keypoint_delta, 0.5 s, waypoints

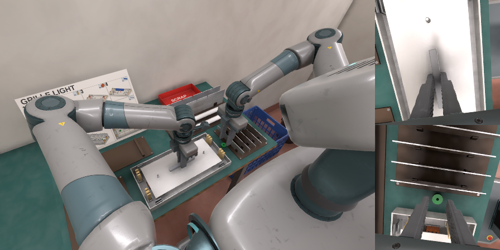R 196 682 548, 0 100 0, 53 0 -85, 35. L 1 689 425, 0 100 0, 53 0 -85, 13. Base. Camera 734, 2 73 68, 100 -3 0

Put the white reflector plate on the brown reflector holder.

R500500500500500500500500500 L501467500495500506503500494 B500500500
